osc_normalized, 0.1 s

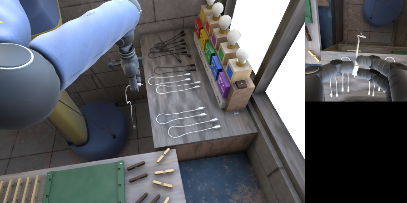R 374 -451 1005, 0 0 -100, 26 97 0, 4, tips 0 -15 159, 15 9 159, -15 13 160. Camera 297 -1047 1683, 14 57 -81, 93 -36 -10

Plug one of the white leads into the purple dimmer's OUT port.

[0.000, 0.000, 0.000, 0.000, 0.000, 0.000, 1.00, 0.000, 0.000, 0.000, 0.000, 0.000, 0.000, 0.000, 0.000, 0.000]
